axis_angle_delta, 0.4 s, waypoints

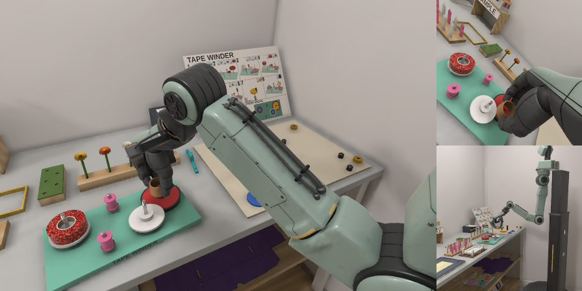R 415 311 125, 0 -1 -100, 86 51 0, 32, tips 20 30 149, 31 81 150, 8 81 150, -13 49 73. Base. Camera -12 271 483, 82 -18 -54, -21 -98 0

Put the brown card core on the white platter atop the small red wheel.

position: -0.6 3.6 -0.7; rotation: 0.15 0.08 0.99 3.0; gripper: 1.7; thumb: 0.0 0.4 0.0; index: 0.0 -0.2 0.0; middle: 0.0 -0.2 0.0; ring: 0.0 0.0 0.0
base: 0.0 0.0 0.0
